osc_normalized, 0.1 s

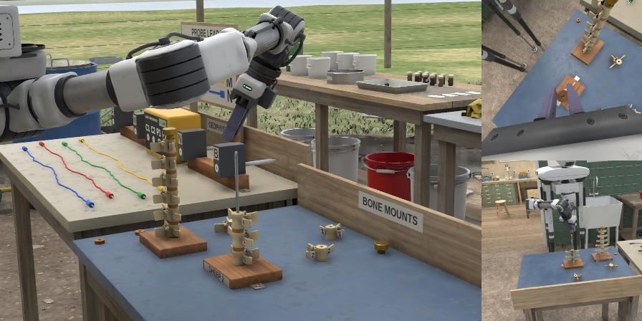R 636 -70 286, -32 34 -88, 73 68 0, 20. Base. Camera -126 -1349 546, 51 83 -21, 85 -53 -3

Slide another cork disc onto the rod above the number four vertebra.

[-0.001, -0.004, -0.026, 0.000, 0.000, 0.000, 1.00, 0.000, 0.000, 0.000]
